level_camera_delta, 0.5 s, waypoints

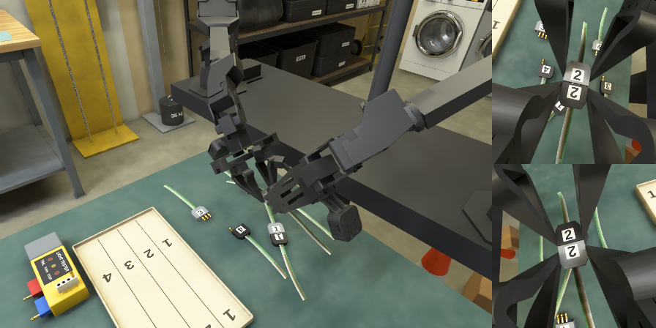R 49 436 498, 44 76 -48, -75 1 -66, 31. L 73 430 472, -36 83 42, 75 -1 66, 31. Camera 518, 1 59 81, 100 -2 0

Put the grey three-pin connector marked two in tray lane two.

R403514496504514504490 L514513430496489496490
